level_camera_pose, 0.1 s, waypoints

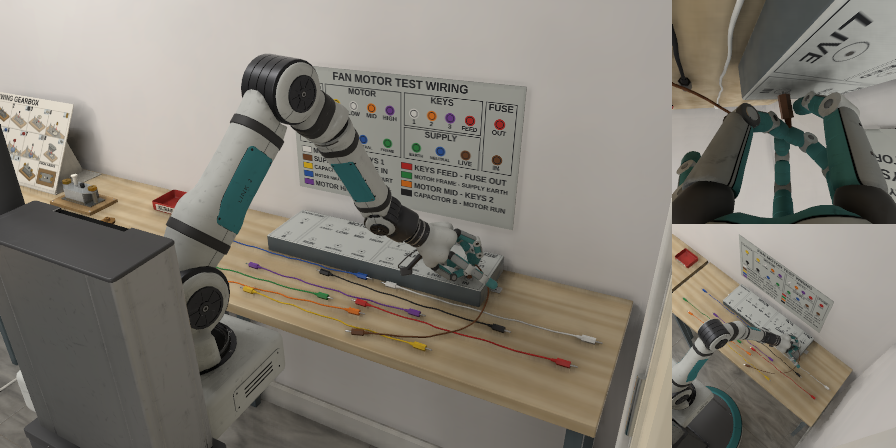R 273 727 1171, 81 58 10, 46 -73 50, 0, tips 0 -4 133, 29 -9 147, 4 4 133, -7 6 134, -111 -36 130. Base. Camera 814, -2 46 89, 100 5 0
R568682543581558510546427550000t500500500i500500500m500500500r500500500l500500500 B500500500

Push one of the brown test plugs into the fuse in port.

R568685542580559510547427550007t500516483i500501500m489486485r513486484 B501499500
